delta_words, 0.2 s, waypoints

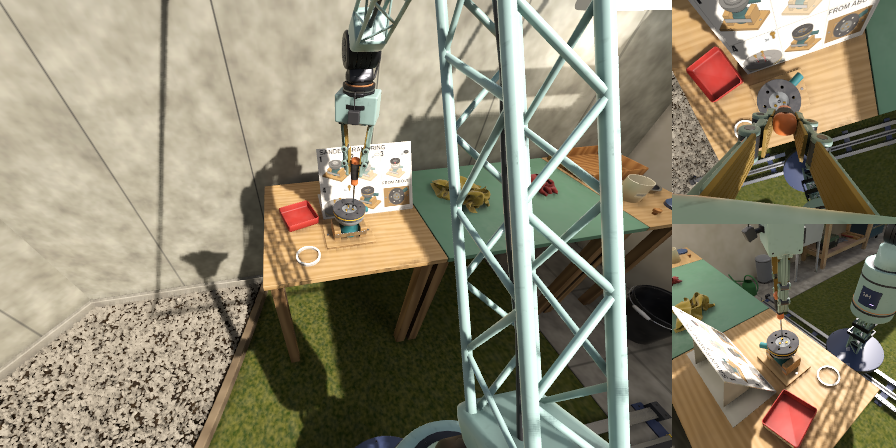R 64 461 793, 0 100 0, 96 0 -27, 31. Base. Camera 778, 0 67 74, 100 0 0

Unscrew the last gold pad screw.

R right 1 cw 21 close 9 B500500500
